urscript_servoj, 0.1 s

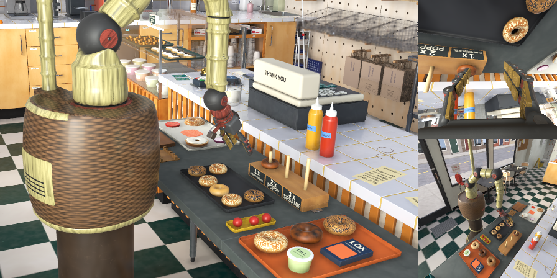R joints 7 46 29 105 -15 -38 9, 631 -33 974, 61 8 -79, 0 100 9, 80. Torso joints 504. Base. Camera -840 -1324 1674, 67 67 -33, 71 -70 4
servoj([0.1267, 0.8044, 0.5029, 1.8303, -0.2543, -0.6598, 0.1554])
rq_move(100)
set_torso([0.504])
set_base([0.000, 0.000, 0.0000])

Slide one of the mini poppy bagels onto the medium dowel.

servoj([0.0732, 0.7994, 0.5484, 1.8712, -0.3274, -0.7328, 0.1249])
set_base([0.000, 0.000, -0.0001])
